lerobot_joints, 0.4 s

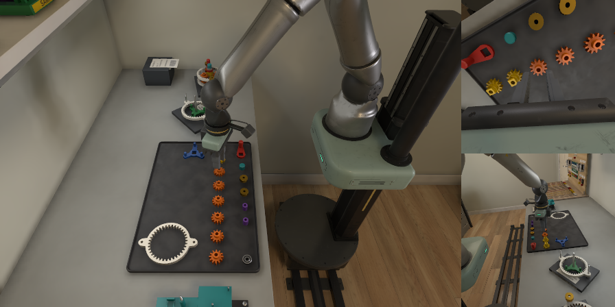R joints -24 27 0 112 0 42 43, 473 187 59, 0 0 -100, 34 94 0, 25. Torso joints 513. Base. Camera 441 762 662, 0 -71 -71, -100 0 1
{"j1.pos": -23.7, "j2.pos": 26.6, "j3.pos": -0.3, "j4.pos": 111.8, "j5.pos": 0.3, "j6.pos": 41.6, "j7.pos": 43.1, "grip.pos": 23, "t1.pos": 512.9, "forward.pos": 0.0, "left.pos": 0.0, "turn_left.pos": 0.0}

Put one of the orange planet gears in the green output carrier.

{"j1.pos": -23.8, "j2.pos": 26.8, "j3.pos": -0.3, "j4.pos": 112.0, "j5.pos": 0.3, "j6.pos": 41.1, "j7.pos": 43.2, "grip.pos": 23, "t1.pos": 513.0, "forward.pos": 0.0, "left.pos": -0.1, "turn_left.pos": 0.0}
